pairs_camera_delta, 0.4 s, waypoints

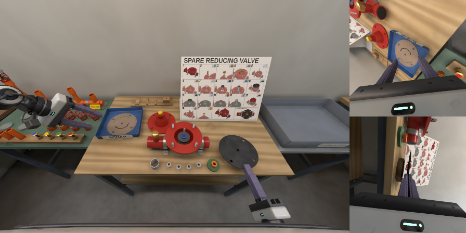R 305 219 496, -6 -71 70, 0 -70 -71, 2. L -394 19 567, 43 29 85, -69 71 11, 71. Base. Head 0 48. Camera 564, 0 -67 -74

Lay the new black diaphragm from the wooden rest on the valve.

R: position x=-7 y=-44 z=-40 rotation rx=+0.5 ry=-5.4 rz=-6.1 grip=-2 | L: position x=+22 y=+8 z=-35 rotation rx=+10.4 ry=+8.5 rz=+32.4
